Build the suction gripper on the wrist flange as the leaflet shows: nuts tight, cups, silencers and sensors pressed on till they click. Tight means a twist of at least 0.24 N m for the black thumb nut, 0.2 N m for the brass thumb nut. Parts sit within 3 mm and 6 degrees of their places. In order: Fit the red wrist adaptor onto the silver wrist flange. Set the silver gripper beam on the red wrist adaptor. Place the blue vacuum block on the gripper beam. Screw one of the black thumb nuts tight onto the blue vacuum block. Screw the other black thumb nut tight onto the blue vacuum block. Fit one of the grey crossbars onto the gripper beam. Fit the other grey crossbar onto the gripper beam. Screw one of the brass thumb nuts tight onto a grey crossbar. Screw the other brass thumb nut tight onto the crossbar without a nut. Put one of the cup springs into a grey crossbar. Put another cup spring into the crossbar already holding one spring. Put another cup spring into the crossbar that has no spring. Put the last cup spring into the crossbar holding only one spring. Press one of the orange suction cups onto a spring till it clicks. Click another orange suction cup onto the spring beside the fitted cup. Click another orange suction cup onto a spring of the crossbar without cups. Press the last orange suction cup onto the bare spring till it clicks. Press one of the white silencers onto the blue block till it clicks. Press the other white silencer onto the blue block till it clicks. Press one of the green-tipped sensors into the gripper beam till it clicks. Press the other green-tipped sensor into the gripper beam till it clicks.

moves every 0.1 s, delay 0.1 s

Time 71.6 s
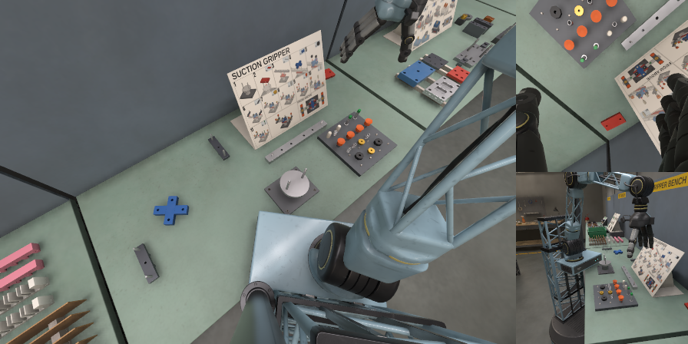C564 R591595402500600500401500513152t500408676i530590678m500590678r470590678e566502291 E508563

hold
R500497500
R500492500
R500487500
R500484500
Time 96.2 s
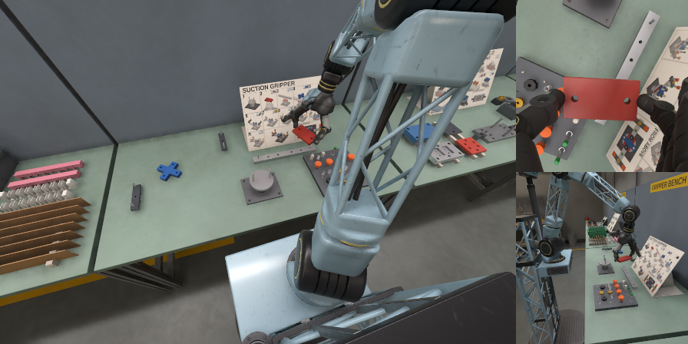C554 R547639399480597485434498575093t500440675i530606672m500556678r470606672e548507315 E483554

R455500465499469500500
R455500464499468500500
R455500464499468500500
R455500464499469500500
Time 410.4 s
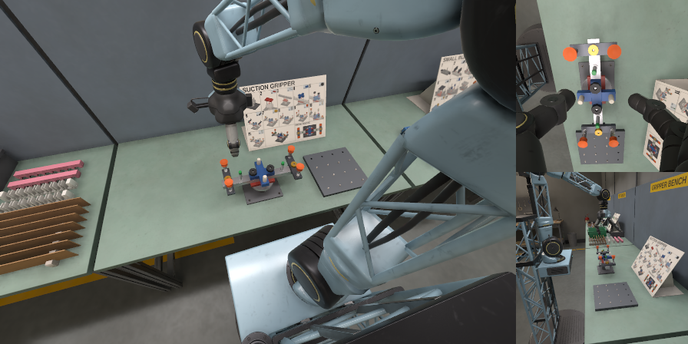C554 R479611360500600500482500598069t500453676i530622659m500545678r470622659e539498271 E483554

hold
hold
hold
hold
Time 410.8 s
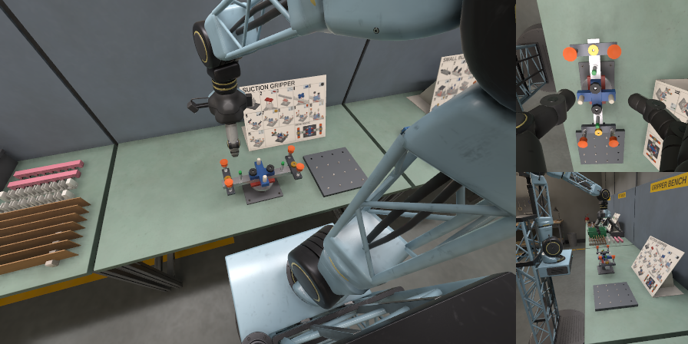C554 R479611360500600500482500598069t500453676i530622659m500545678r470622659e539498271 E483554

done
